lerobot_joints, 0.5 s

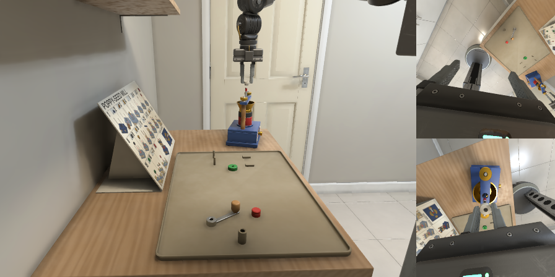R joints 57 114 -80 105 -68 7 25, 175 -691 1123, 0 1 -100, -86 52 1, 25. L joints 154 -13 -132 87 -27 64 -156, 455 -49 1431, 0 0 -100, 0 -100 0, 110. Torso joints 936. Base. Camera 876 193 1275, -48 -81 -34, -86 51 -1
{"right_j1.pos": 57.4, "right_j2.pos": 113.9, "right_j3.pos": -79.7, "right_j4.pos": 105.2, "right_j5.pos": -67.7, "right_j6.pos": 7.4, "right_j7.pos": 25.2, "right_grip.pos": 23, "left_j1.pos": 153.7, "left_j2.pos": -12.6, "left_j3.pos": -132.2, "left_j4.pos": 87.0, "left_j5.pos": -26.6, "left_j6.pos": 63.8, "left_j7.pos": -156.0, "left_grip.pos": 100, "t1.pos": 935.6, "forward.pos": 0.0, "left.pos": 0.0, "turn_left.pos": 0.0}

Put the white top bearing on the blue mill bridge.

{"right_j1.pos": 57.3, "right_j2.pos": 113.6, "right_j3.pos": -81.4, "right_j4.pos": 103.7, "right_j5.pos": -66.1, "right_j6.pos": 7.4, "right_j7.pos": 23.8, "right_grip.pos": 12, "left_j1.pos": 153.7, "left_j2.pos": -12.6, "left_j3.pos": -132.1, "left_j4.pos": 86.9, "left_j5.pos": -26.6, "left_j6.pos": 63.8, "left_j7.pos": -156.0, "left_grip.pos": 100, "t1.pos": 935.6, "forward.pos": -0.2, "left.pos": 0.0, "turn_left.pos": 0.0}
